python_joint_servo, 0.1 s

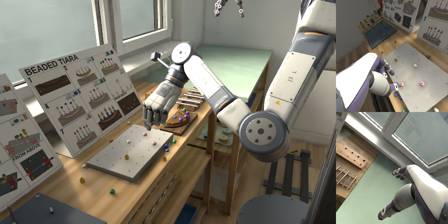R joints 117 77 -92 134 -99 84 -123, 431 -281 356, 0 0 -100, 100 0 0, 96, tips 15 -12 123, 21 106 124, 4 106 125, -13 107 122, -28 104 102. L joints 12 41 -18 121 6 -114 102, 468 373 96, 18 -5 -98, -18 -98 2, 10, tips 15 -29 124, 16 -65 125, 6 -44 74, -10 -40 66, -22 -39 59. Torso joints 706. Base. Camera 113 969 475, 41 -80 -44, -89 -45 -1
right.servo_j([2.050, 1.353, -1.602, 2.343, -1.732, 1.458, -2.142])
right.gripper.move(0.096)
right.move_thumb(0.015, -0.012, 0.123)
right.move_index(0.021, 0.106, 0.124)
right.move_middle(0.004, 0.106, 0.125)
right.move_ring(-0.013, 0.107, 0.122)
right.move_little(-0.028, 0.104, 0.102)
left.servo_j([0.216, 0.714, -0.307, 2.104, 0.108, -1.988, 1.778])
left.gripper.move(0.010)
left.move_thumb(0.015, -0.029, 0.124)
left.move_index(0.016, -0.065, 0.125)
left.move_middle(0.006, -0.044, 0.074)
left.move_ring(-0.010, -0.040, 0.066)
left.move_little(-0.022, -0.039, 0.059)
torso.move(0.706)
base.move(0.000, 0.000, 0.000)

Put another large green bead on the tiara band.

right.servo_j([2.050, 1.352, -1.603, 2.342, -1.733, 1.457, -2.142])
left.servo_j([0.414, 0.864, -0.596, 2.075, 0.319, -1.990, 1.985])
left.gripper.move(0.011)
left.move_index(0.015, -0.065, 0.125)
left.move_little(-0.021, -0.040, 0.059)
